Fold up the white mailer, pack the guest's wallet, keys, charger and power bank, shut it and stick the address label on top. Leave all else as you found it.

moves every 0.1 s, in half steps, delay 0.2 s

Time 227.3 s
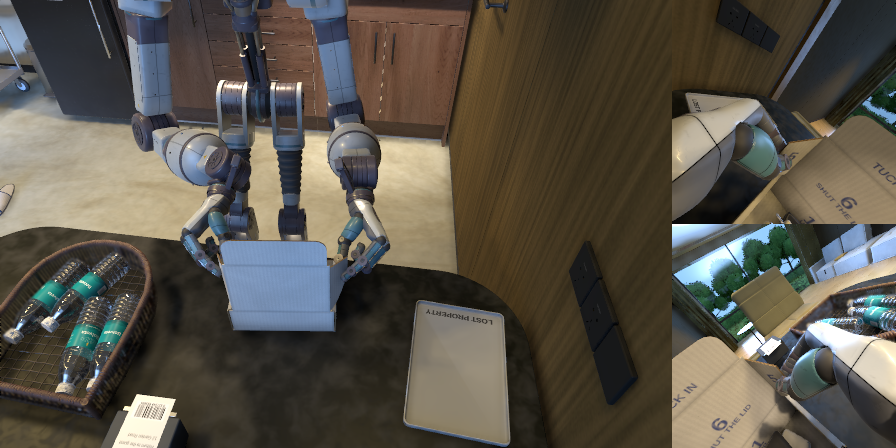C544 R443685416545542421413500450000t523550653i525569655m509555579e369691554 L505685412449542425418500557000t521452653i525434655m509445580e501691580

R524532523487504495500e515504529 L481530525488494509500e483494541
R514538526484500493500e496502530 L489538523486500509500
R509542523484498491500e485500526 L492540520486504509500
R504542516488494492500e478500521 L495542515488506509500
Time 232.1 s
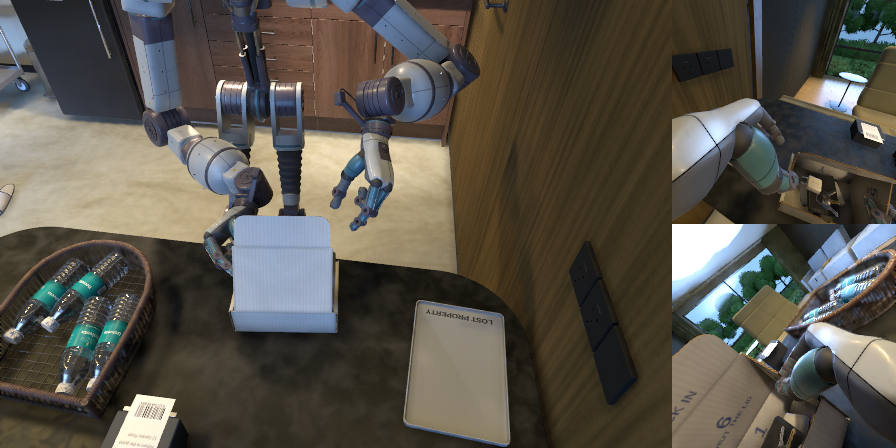C544 R446695423543520412410500456000t522548653i525569655m509556579e370692564 L507658430451583473453501588035t521480653i521404654m509445593e587644556

L453468474510522479500e490486392
L448472471510522479500
L434480470510522479500
L420494471510522479500
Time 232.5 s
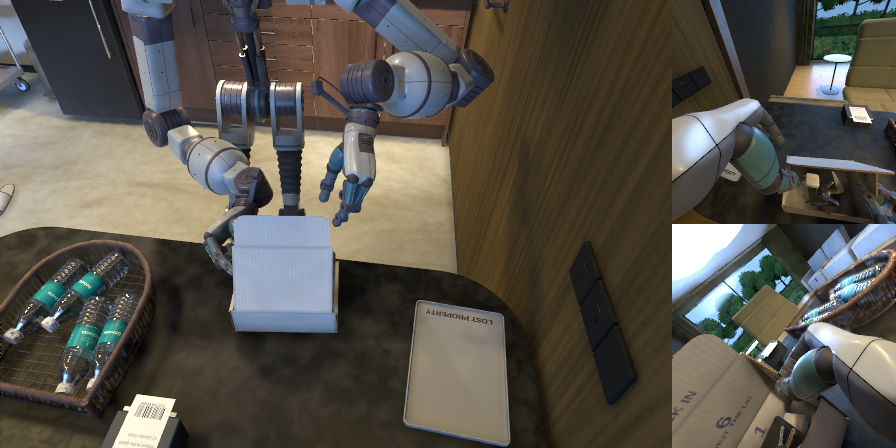C544 R446696423543520412410500456000t522548653i525569655m509556579e370693564 L498650425462591487467500594035t521480653i521404654m509445593e585642533

L410502473510522481500
L404508475510522481500
L402512473510522481500
L402512473510522479500
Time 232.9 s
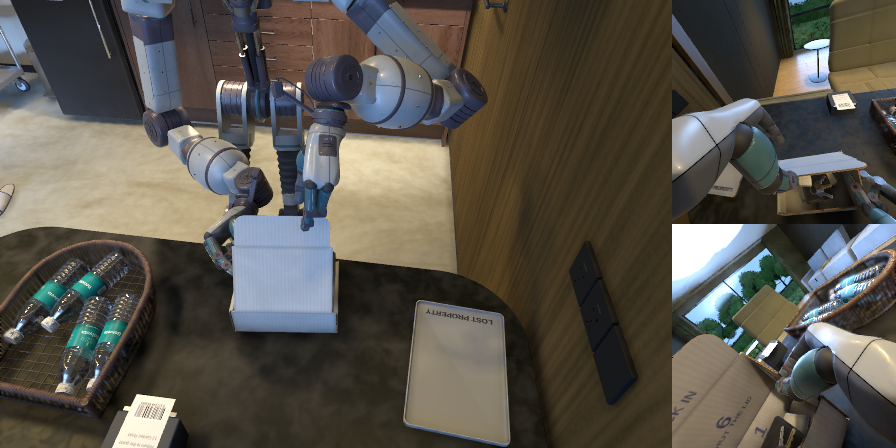C544 R446695423543520412410500456000t522548653i525569655m509556579e370693564 L481649419474597499483497598035t521480653i521404654m509445593e570645509

L402512473510522479500
L408512476508520482500
L443506484506514488500
L480502494
